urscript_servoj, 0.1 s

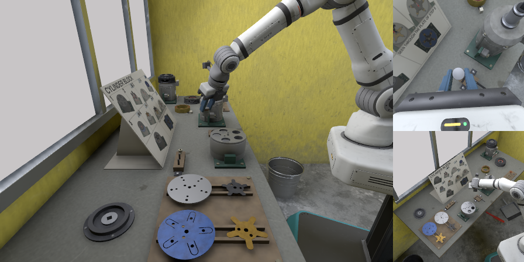R joints -25 30 97 142 -41 77, 654 182 119, 43 -24 -87, -44 -90 3, 27. Torso joints 435. Base. Camera 321 921 369, 42 -81 -40, -89 -45 -1
servoj([-0.4410, 0.5215, 1.6984, 2.4832, -0.7099, 1.3484])
rq_move(191)
set_torso([0.435])
set_base([0.000, 0.000, 0.0000])

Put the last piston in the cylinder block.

servoj([-0.5160, 0.3955, 1.8699, 2.4513, -0.6138, 1.3134])
rq_move(212)
set_base([0.000, 0.000, 0.0001])
